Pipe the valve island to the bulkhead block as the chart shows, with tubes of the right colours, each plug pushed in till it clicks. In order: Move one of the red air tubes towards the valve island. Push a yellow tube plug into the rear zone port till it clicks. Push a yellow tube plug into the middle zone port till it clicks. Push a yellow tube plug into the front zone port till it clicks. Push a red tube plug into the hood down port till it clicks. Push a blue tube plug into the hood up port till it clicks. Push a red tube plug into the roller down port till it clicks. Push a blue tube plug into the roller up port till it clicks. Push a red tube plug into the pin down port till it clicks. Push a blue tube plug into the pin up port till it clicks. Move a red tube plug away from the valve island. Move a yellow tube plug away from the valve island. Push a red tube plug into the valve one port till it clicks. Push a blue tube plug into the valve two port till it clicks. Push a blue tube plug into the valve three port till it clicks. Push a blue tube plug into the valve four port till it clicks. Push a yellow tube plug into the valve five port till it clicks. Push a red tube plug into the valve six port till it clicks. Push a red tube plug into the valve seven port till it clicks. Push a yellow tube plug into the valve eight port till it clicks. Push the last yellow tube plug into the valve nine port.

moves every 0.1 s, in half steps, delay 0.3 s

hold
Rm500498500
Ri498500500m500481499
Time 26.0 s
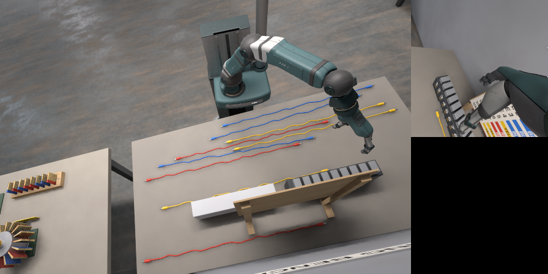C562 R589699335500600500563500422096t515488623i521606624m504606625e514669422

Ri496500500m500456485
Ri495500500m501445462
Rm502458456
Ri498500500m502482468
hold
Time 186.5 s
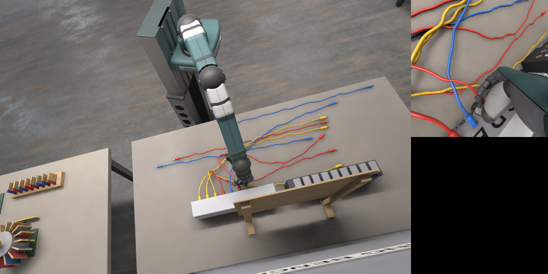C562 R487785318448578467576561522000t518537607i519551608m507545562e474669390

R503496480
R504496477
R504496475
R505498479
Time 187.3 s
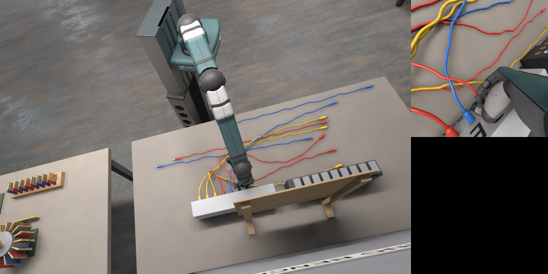C562 R487785315447578467576561523000t518537606i519551607m507545562e474674390

R501498506
R498500513
R499500510
R499500507t502519488i503483488
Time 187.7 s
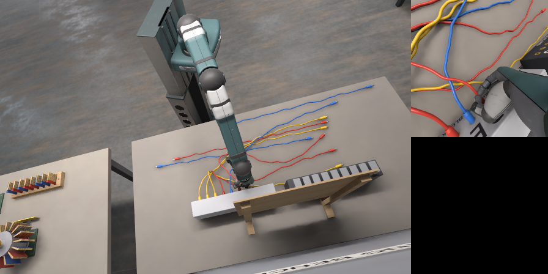C562 R487785315448578466576561522000t518537607i519551607m507545562e474673390

R499500507t502521486i504482486
hold
Ri504482486m500500501
Rt502515490i503488490m500499503
Rt500504496i500500497m500499508
Rt500496500i499509500m500499506
Rt500495500i499510500m500500508
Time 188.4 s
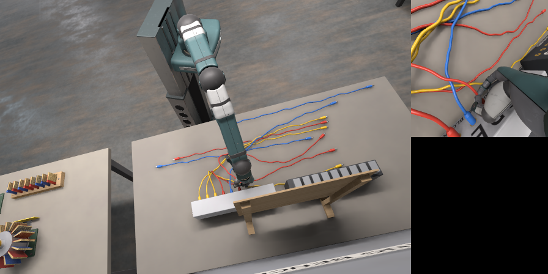C562 R487785316448578466576561522000t518537607i519551608m507545562e474670390

Rt501495500i499510501
Rt500497500i499504501m500499503
Rt500499500m499500502
R500498500i500499500
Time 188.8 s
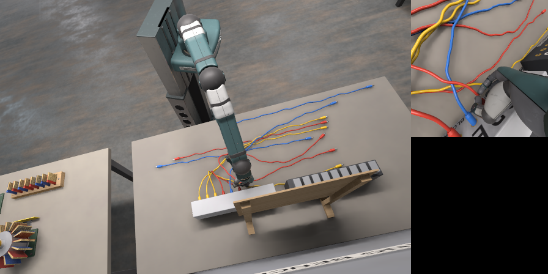C562 R487785317448578467576561522002t517534607i518559607m507543570e474670390

R505488504t500501500
R508476510
R500462516496508497500
R486454524493516495500
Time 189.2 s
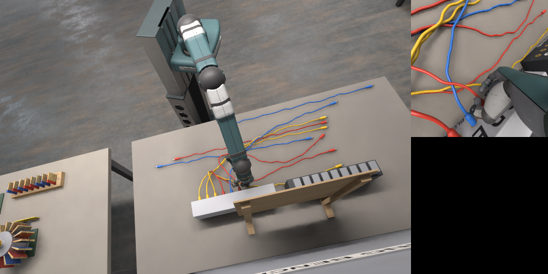C562 R487785317448578467576561522007t518531607i518563608m506543574e474670390

R466456525490524494500
R451468522489532492500
R442480518491536491500
R439488518491536491500
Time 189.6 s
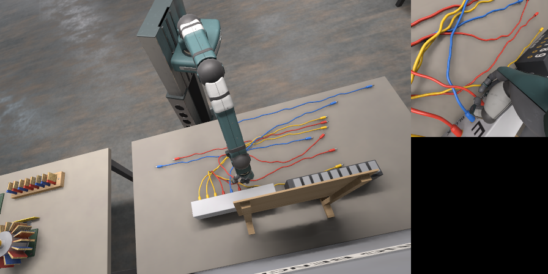C562 R487778320447578467579560516006t518532607i518563608m506543574e474659391

R436496517488534491500
R434500518488534491500
R433502516491534491500
R433502516490534490500
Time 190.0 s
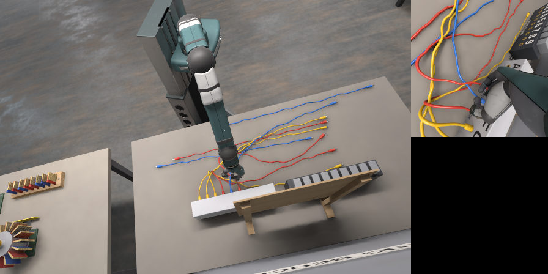C562 R475773325445579474583555491006t518532607i518563608m506543574e467647393

R433504516488536491500
R433504516488534491500
R432506517488534491500
R432506517490534490500
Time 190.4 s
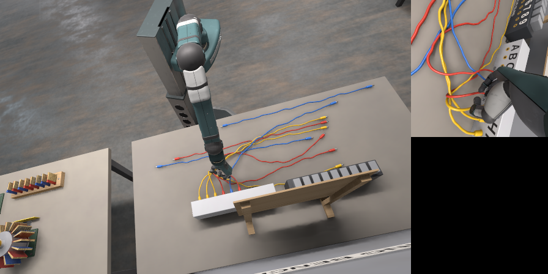C562 R461773329445581482581547466006t518532607i518563608m506543574e459642393

R431506515488534491500
R433506514488534491500
R432508517488534491500
R432508517488534491500
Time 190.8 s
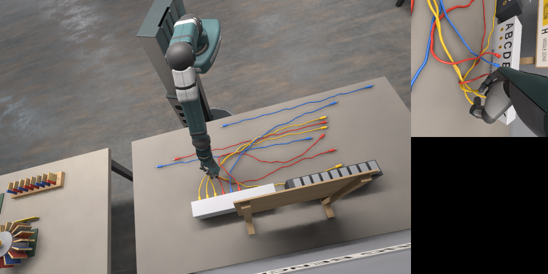C562 R447775333447584489572537442006t518532607i518563608m506543574e451640394

R432510517487534489500
R432510517485534490500
R432508517485532490500
R432508517485532490500
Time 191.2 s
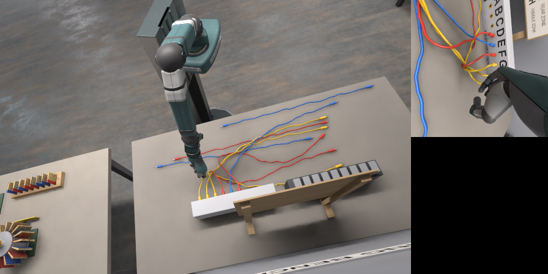C562 R434776336452587494557526422006t518532607i518563608m506543574e443640394

R430510518485534490500
R432510517485532490500
R441508514489526492500
R454506512490520494500
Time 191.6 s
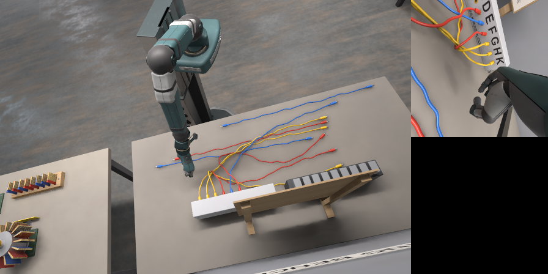C562 R420778340458590496537513408006t518532607i518563608m506543574e434642394

R466506509493516495500
R479504507496510497500
R489500504497504499500
hold
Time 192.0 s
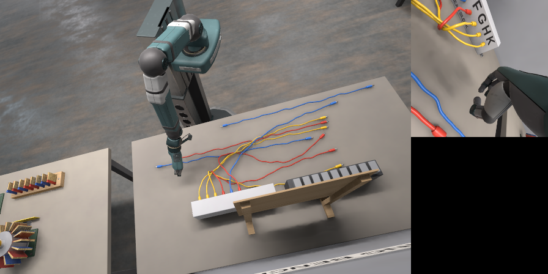C562 R408780343463593496518503402006t518532607i518563608m506543574e426644395

R498500501
hold
hold
hold
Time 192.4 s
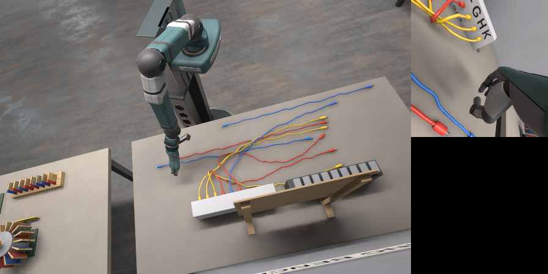C562 R405781344464593495513500401006t518532607i518563608m506543574e424645396

B496500500
B484500500
B468500500
B455500501
B449500502
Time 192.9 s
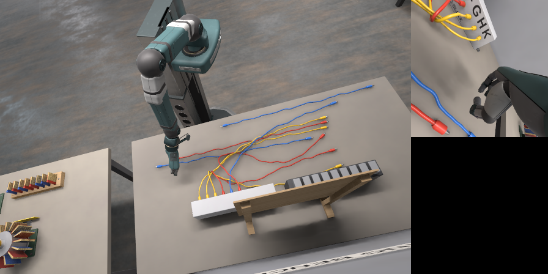C562 R404781344464593496513500401006t518532607i518563608m506543574e423645396

B452500502
B462500501
B477500500
hold
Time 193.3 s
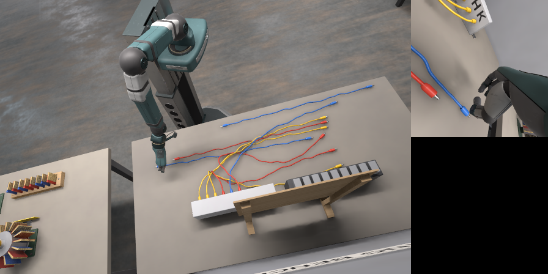C562 R385781349464593496513500401006t518532607i518563608m506543574e406645400

hold
hold
hold
hold
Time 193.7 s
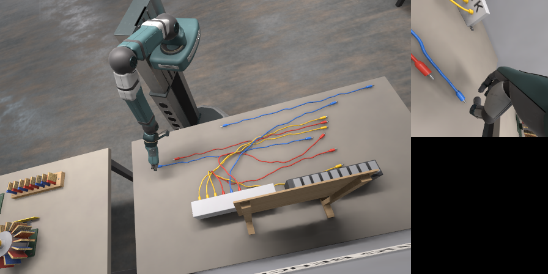C562 R378781351464593495514500401006t518532607i518563608m506543574e396645403

hold
hold
R508510502
R515524503501500497500
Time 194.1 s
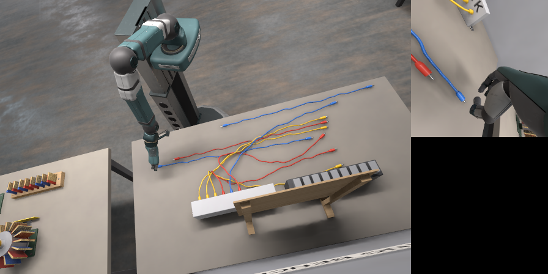C562 R377781351464593495513500401006t518532607i518563608m506543574e396645403

R524536503500500496500
R527542503500500496500
R520540503500500496500
R510536501
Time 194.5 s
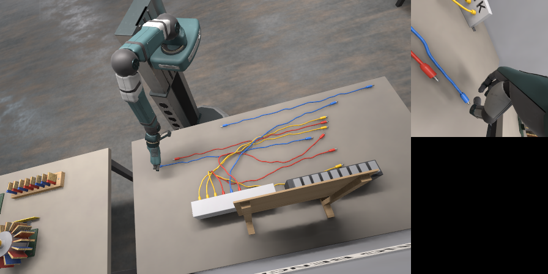C562 R380784352465594496513501401006t518532607i518563608m506543574e397647402

R504530500
R503524501
R503518501500500500500
R502512499
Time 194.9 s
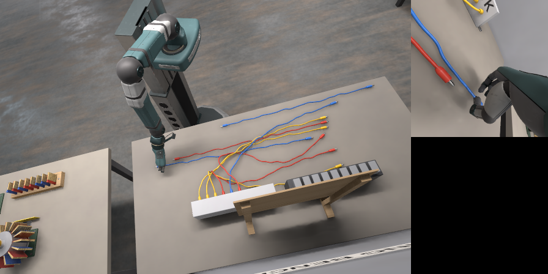C562 R383793352467594496513500401006t518532607i518563608m506543574e398655400

R500510500
R500508500i500499500
hold
hold
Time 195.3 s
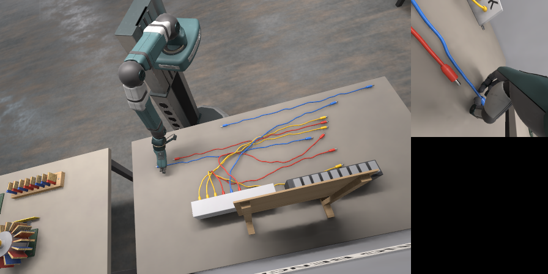C562 R383796352467594496513500401005t518532607i518562608m506543574e398658399

Rt500504500i500496501
hold
Ri500496501
Rt500502500i500496500
Ri500496500
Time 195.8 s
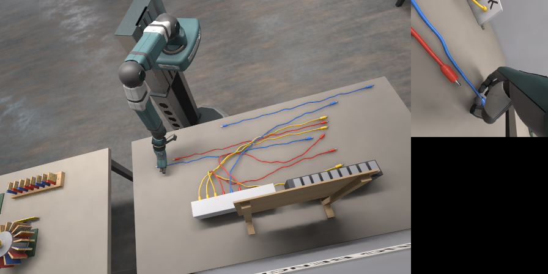C562 R384796352467594496513500401003t518534606i518560607m506543574e398659399

Rt500497500i500496501
Ri500496501
Ri500496501
Ri500496500
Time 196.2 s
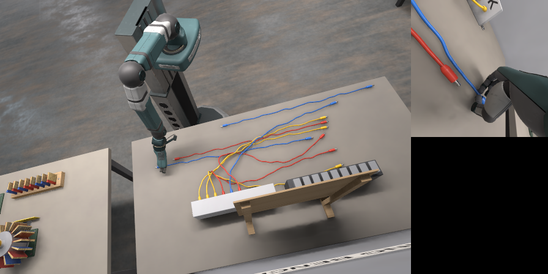C562 R384796352467594496513500401000t517537606i519557607m506543574e398659399

Ri500496500
Ri500496500
hold
Ri500496500
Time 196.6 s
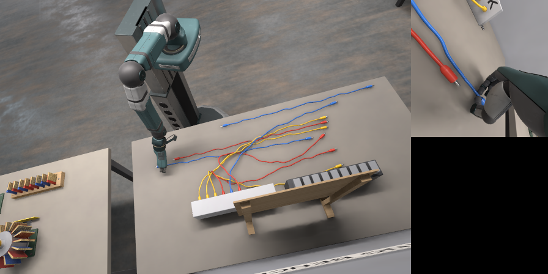C562 R384796352467594495513500401000t518534606i519554607m506543574e398659399

hold
Rt500503499i500498499
Rt501507497i501495497m500500497
Rt501510496i502493496
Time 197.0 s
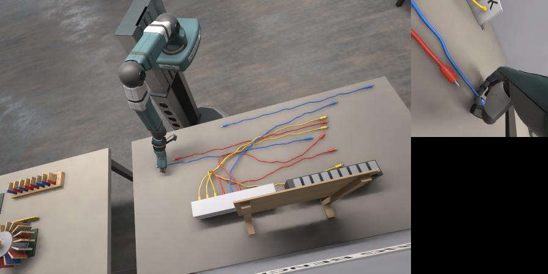C562 R384796352467594495513500401000t518533606i519552607m506543574e398659399

Rm500500497
Rm501500497
Rm501500497
Rm500500497
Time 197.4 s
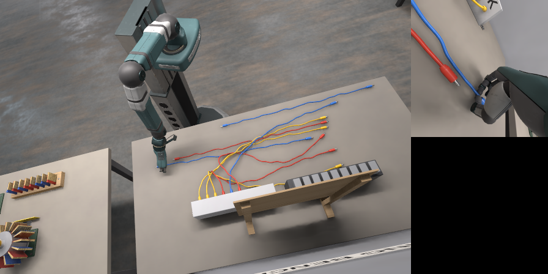C562 R383796352467594495513500401000t519535606i522551606m506543571e398659399

R501508506t500509496m500500497
Rm500500497
Rt500513493i497492495m500500497
Rt500514492i497490494m500500497
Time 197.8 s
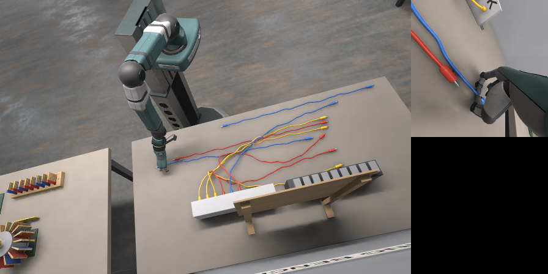C562 R384796352468594495513499401000t519535606i524550606m506543568e398659399

R496504502m500501498
R494498501t501514493i501488493
R496486502m500501499
R503472501503496501500t501515492
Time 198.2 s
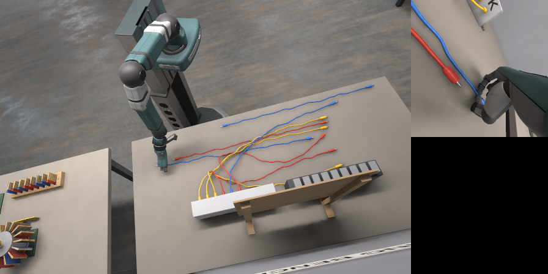C562 R384796352468594496513500401000t518536606i521551606m506544564e399659399

R513458499505492504500t501511494i502490494m500501499
R523448501508484507500t500507497i501494497
R535444501511478508500
R546444500512474509500
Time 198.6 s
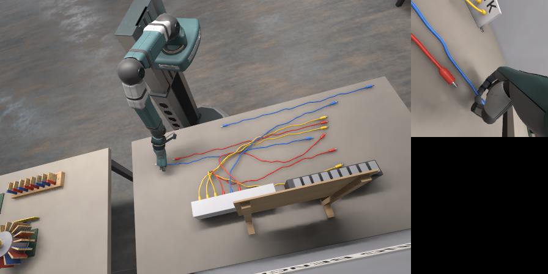C562 R385792352467594496515501401000t518536606i519551607m506545563e399656399

R555452500513470511500
R562464500515468510500t501509496i502493496
R568476504515466510500t501508496
R571482504512466509500
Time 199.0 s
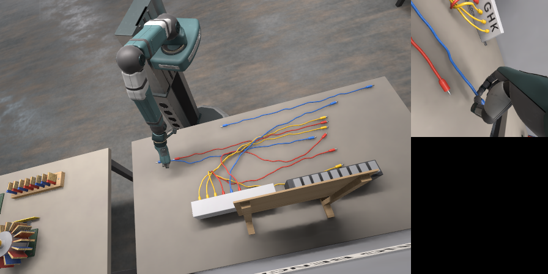C562 R392780352461592497531510406000t518535607i519551608m507545562e404644402

R572486506510466510500
R574490505510466510500i496495497
R575494504509466509500
R578496505509466509500i497494496
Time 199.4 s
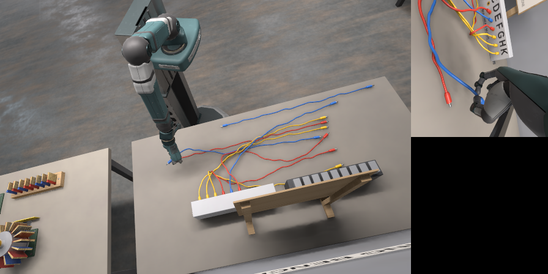C562 R406775353455589495552522418000t519535607i525550608m507545562e413637404

R579498507509466509500
R577500508509466509500
R577502508509466509500
R579502507508466510500
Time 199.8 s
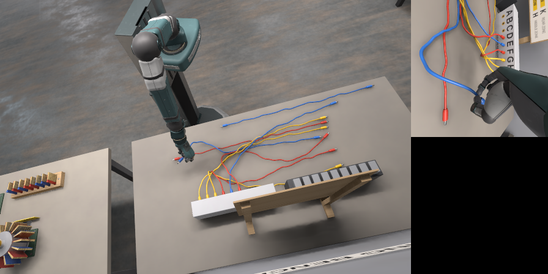C562 R422773354450586489570532436000t518535607i520551608m507545562e423634404

R579502507507466508500
R576502506507466508500t501510495i501492495
R575502504508466510500t501511494i501490494
R575500500508466510500t501513493i502489493
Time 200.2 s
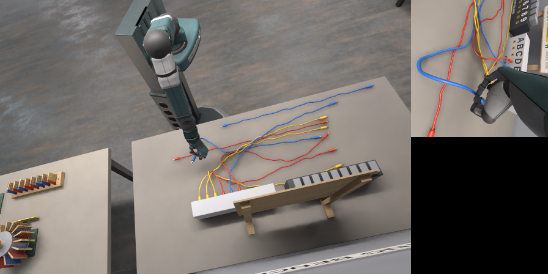C562 R438774355448583481581540457000t518535607i520551608m507545562e434634405

R574500498508466510500t501511494i502490494
R572502497508466510500t501513493i502489493
R571502496508466510500t501514492i502488492
R569502492506466511500t502516491i503487491
